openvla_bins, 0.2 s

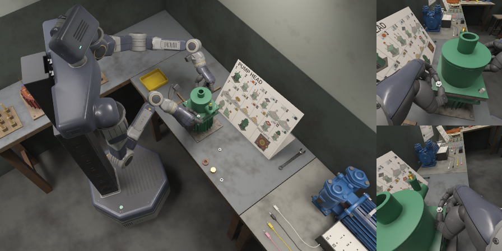R 54 -42 1536, 67 3 74, 49 74 -47, 3, tips 15 35 104, 19 61 109, 7 44 63, -9 42 57, -22 41 52. L 70 -156 1606, -24 86 44, -88 -39 28, 6, tips 20 -33 107, 18 -62 108, 6 -45 63, -10 -43 56, -22 -42 51. Base. Camera 1466, -3 -52 -86

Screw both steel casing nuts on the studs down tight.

128 128 128 128 128 128 30 129 125 128 127 130 127 128 127 132 128 126 130 128 128 129 128 128 128 128 128 128 33 127 130 128 127 125 128 128 129 132 128 128 131 128 129 131 128 128 128
